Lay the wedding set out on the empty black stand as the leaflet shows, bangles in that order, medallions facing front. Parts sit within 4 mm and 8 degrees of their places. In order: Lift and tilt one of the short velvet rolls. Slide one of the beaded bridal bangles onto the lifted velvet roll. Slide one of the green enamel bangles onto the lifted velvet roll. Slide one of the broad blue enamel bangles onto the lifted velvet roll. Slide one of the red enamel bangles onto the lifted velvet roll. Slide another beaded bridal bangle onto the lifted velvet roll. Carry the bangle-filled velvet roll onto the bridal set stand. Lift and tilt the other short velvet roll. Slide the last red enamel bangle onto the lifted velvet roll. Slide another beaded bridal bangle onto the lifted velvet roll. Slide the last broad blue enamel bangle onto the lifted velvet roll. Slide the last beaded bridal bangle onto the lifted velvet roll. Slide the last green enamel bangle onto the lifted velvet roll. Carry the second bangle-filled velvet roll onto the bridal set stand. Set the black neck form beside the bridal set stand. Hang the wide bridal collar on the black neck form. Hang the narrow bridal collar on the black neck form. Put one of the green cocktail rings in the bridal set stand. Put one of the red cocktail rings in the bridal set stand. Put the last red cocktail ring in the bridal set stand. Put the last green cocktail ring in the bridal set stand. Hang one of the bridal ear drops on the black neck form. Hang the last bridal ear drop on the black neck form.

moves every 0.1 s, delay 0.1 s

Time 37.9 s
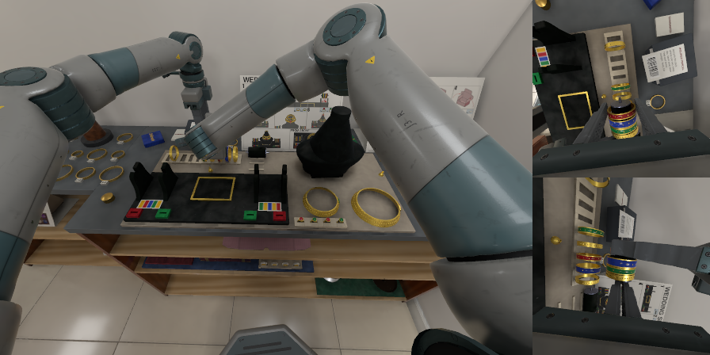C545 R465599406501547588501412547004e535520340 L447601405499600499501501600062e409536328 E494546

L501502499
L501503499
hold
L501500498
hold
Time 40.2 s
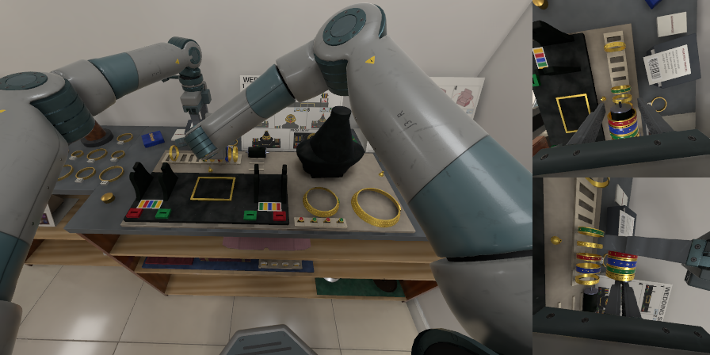C545 R465599406501547588501412547004e535520340 L442605405499600499501501600075e405539327 E494546

L449530501
L446531500
L446531500
L449530500500501500500
L454527500
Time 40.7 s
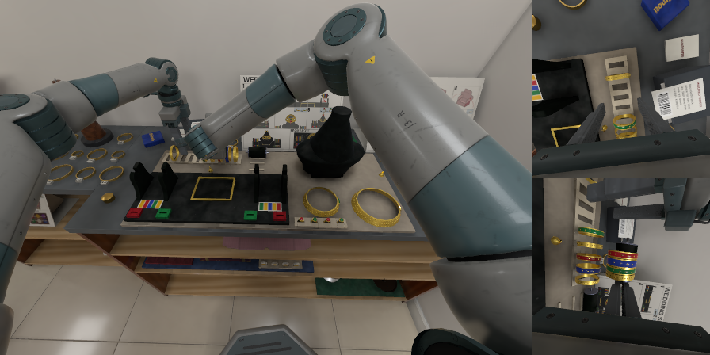C545 R465599406501547588501412547004e535520340 L419619405500600500501500600075e394547323 E494546

L464521500
L474514499
L487507499
hold
hold
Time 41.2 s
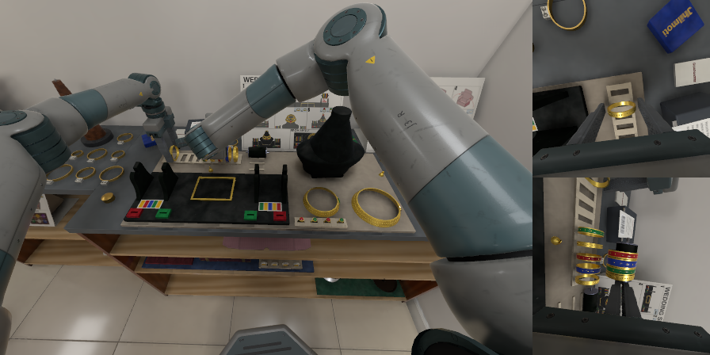C545 R465599406501547588501412547004e536520340 L407627406500600500502500600075e391551321 E494546

hold
L501499498501500500483
hold
hold
hold
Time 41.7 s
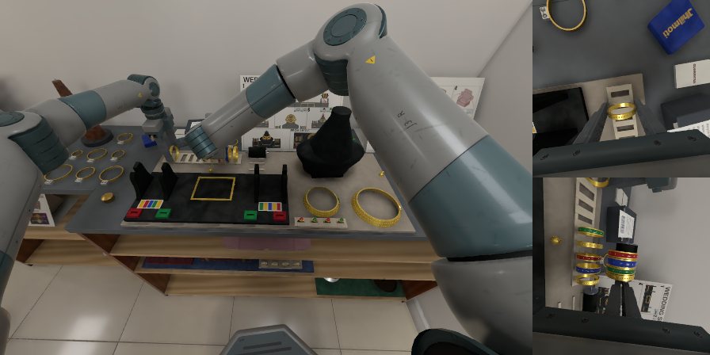C545 R465599406501547588501412547004e535520340 L406627406500600501502499600062e390551321 E494546

L501497499
L501493499500500500495
L501486499
L501473498
L501461498
L502450498
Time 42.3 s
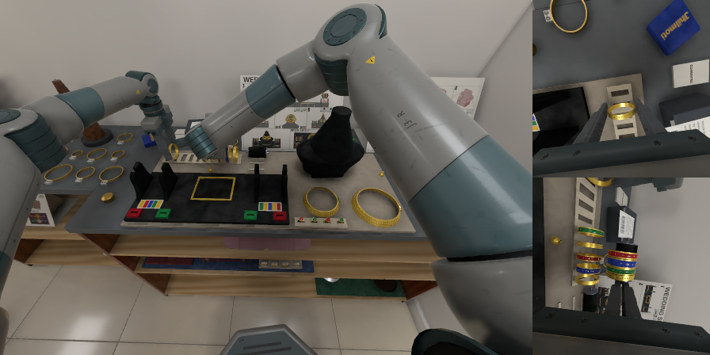C545 R465599406501547588501412547004e535520340 L406622405500600501502499600062e390547321 E494546

L505446498499500501500
L515452498
L526462498
L540477498
L552488497
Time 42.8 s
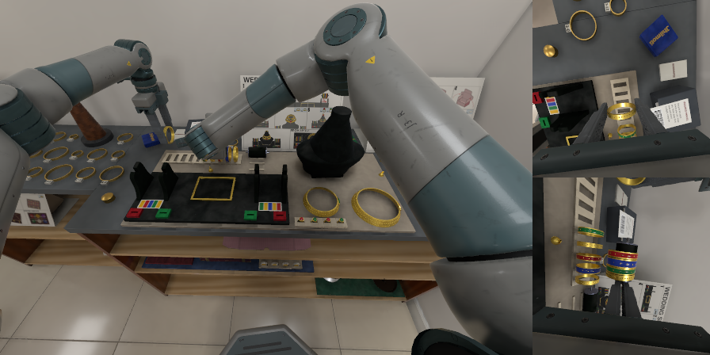C545 R465599406501547588501412547004e535520340 L411603406499600500502500600062e394538322 E494546

L559496497500499500500
L561498496
L558498497
L552499497
L540499497
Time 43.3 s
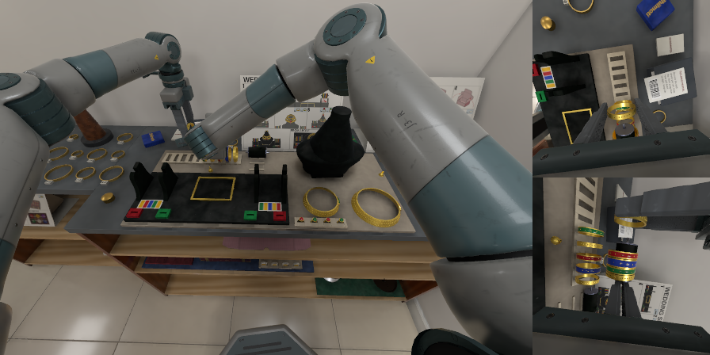C545 R465599406501547588501412547004e535520340 L435601405499600500501500600062e404537326 E494546

L527499498
L514499498
hold
L502501498
L501503499
